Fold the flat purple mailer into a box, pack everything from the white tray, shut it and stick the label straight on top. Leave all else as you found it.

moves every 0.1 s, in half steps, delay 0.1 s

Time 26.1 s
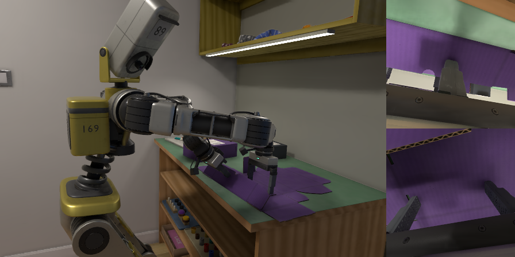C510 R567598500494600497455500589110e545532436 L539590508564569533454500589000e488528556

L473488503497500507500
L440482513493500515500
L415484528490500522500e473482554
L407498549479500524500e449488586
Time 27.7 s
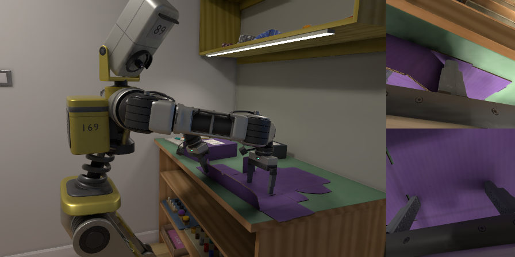C510 R567598500494600497454500589110e545531436 L520595534542591503455518588000e459527591

L552502486493502515500
L546502472490504518500
L538502461490504522500
L527502454487504524500e545500460
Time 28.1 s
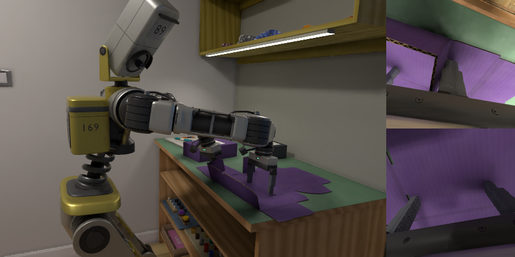C510 R567598500494600497454500589110e545531436 L530596530530595497455517588000e467526586

L516500450488504522500e538500463
L504502450491504515500e531504467
L493508452497502507500
L485510460499500504500
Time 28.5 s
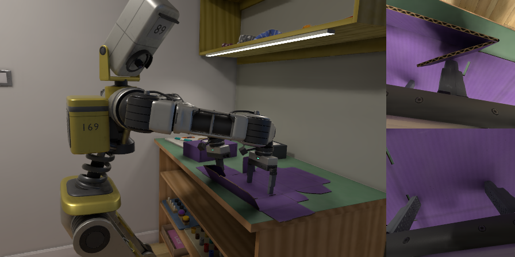C510 R567598500494600497454500589110e545531436 L533596519517598489455517588000e475527578

L482508468
L482506476
L485504485
L488506489
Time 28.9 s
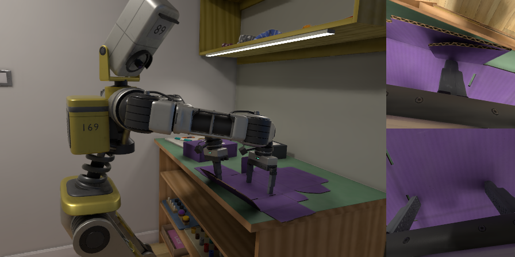C510 R566598500493600497453500588110e545531436 L529597513516598490455517588000e477528575

R501526496 L493504497
L508498512
L520488532
L523478559503498493500
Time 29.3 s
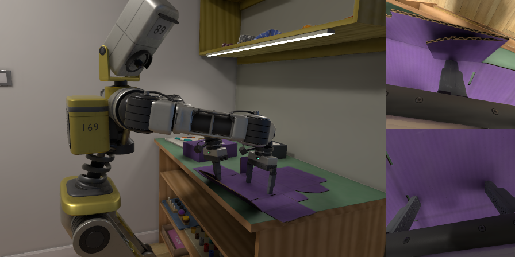C510 R566598500493600497453500588110e545531436 L530596514516598489455517588000e477528575

R501524494 L515472578507498483500
R502508490 L508468587510498492500e461468541
R504486480 L508468585511500508500
R506472460502502498500 L531478561510502522500
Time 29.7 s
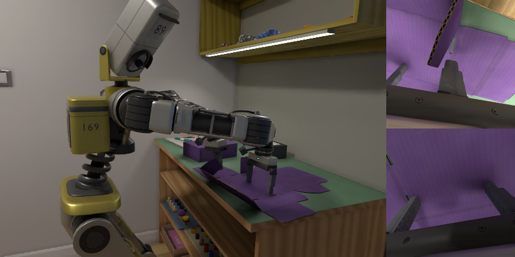C510 R566598499493600496453500588110e545531436 L532589531522598495455515588000e470523583

R507466442509502496500 L555492529509502528500
R510472429511502494460 L567500503506502530540
R509484410514502491460 L558506464502500519540
R509494392517502487460 L544512429501500506540
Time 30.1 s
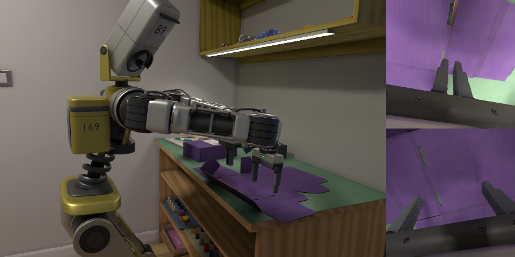C510 R568591486497600503454496589085e545528420 L544588536502600500455501589025e479521573

R508500383519502487460 L535524415502500502540
R504502385519502487460 L529536422502500500540e533518423
R482506393519502485469 L517544452500500498521
R456510400520502481500 L506546481
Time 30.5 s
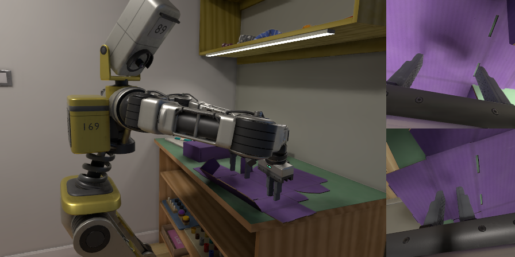C510 R569591460508598517455488588006e535526391 L552593519499600500455499589100e489525555

R433516414518504481500 L501540496
R421518436514504480500 L500530500
R425514485511504484500 L500524502
R443512532509504487500
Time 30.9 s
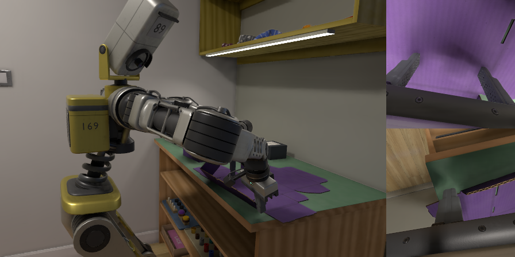C510 R554594444523593529455484588000e513523368 L552598518501600500455500589100e490529552

R464508548505502493500
R479504547503500496500
R492502529502500498500
R500502510
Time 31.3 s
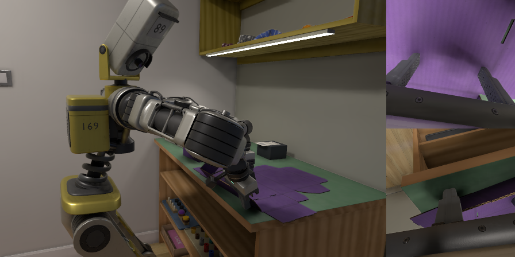C510 R546595454529590533455483588000e514524368 L552598518500600500455500589100e490529552

R502502502500500500500
R502502500
hold
hold
hold
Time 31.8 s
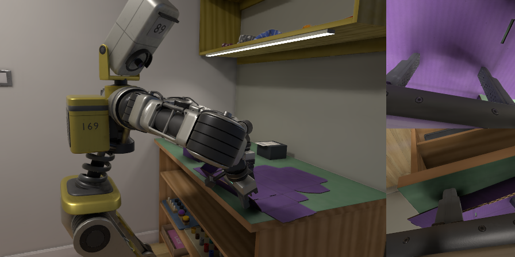C510 R546595454529590533455482588000e514524369 L552598518500600500455500589100e490529552

R504502501
R506504501
hold
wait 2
R527502507500496502500
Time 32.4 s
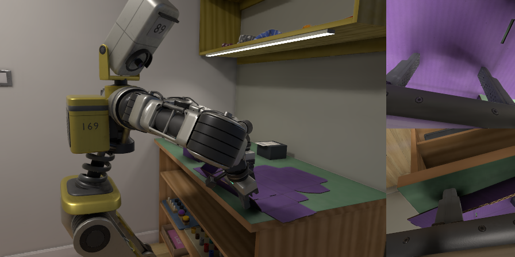C510 R546595454529590533455482588000e514524369 L552598518500600500455500589100e490529552

R552502516500492502500
R553500522498494502500
R544500525498498502500 L498524502
R537502532
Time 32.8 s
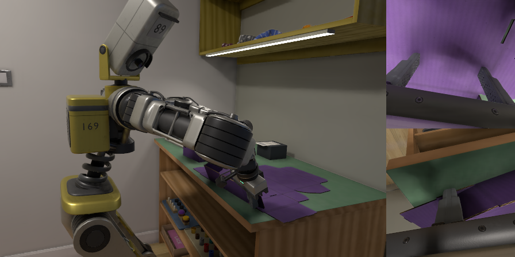C510 R554595457527590533452483586000e519526372 L552598518500600500454500589100e490529552

R533502539497500504500
R524502545494498511500
R514502552493498517500e548506556
R500502553490496518500e547504562
